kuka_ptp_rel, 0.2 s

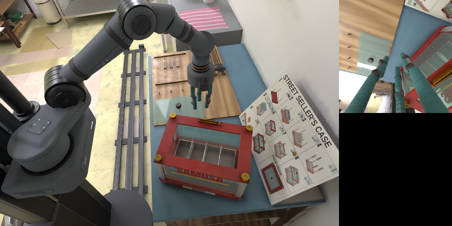R joints -63 46 54 81 -14 52 124, 553 270 160, 0 0 -100, 86 -51 0, 42. Torso joints 880. Base. Camera 441 -345 875, -3 63 -77, 99 -8 -10

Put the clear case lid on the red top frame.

PTP_REL {A1 -3.57, A2 -0.85, A3 1.62, A4 2.75, A5 1.39, A6 -5.19, A7 -3.59}
